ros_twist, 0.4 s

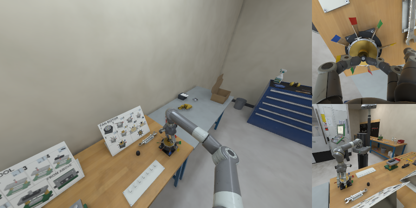R 650 185 115, 0 0 -100, 80 60 0, 11, tips 0 -20 158, 30 113 165, 0 15 160, -30 112 166. Base. Camera 28 174 871, 82 17 -54, 20 -98 0

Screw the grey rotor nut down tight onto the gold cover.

twist: {linear: {x: 0.001, y: -0.001, z: 0.000}, angular: {x: -0.01, y: -0.01, z: -1.79}}
gripper: {position: 0.000}
thumb: {thumb_x: 0.000, thumb_y: 0.000, thumb_z: 0.000}
index: {index_x: 0.000, index_y: -0.021, index_z: 0.012}
middle: {middle_x: 0.000, middle_y: 0.000, middle_z: 0.000}
ring: {ring_x: 0.000, ring_y: -0.024, ring_z: 0.014}
cmd_vel: {linear: {x: 0.000, y: 0.000}, angular: {z: 0.000}}
